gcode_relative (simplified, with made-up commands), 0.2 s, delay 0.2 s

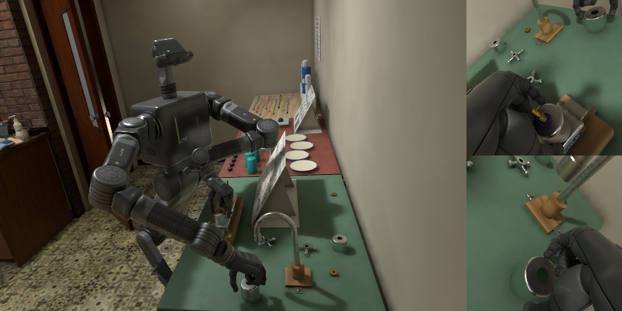R 526 -318 46, 0 0 -100, 68 73 0, 46, tips 15 5 124, 15 88 125, 6 44 74, -10 40 66, -21 39 59. L 275 -117 109, 1 -19 -98, -100 -4 0, 39, tips 15 -10 124, 15 -84 125, 7 -43 74, -10 -40 66, -21 -39 60. Base. Camera 978 -911 747, -57 74 -36, 81 57 -11

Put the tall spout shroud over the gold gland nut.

T1 G91 G1 X0.0 Y0.0 Z0.0 A0.0 B0.0 C0.0 S34.4
T1 M100 (thumb) 0.0 2.4 0.0
T1 M100 (index) 0.0 -3.0 0.0
T2 G91 G1 X0.0 Y0.0 Z0.0 A0.0 B0.0 C0.0 S39.2
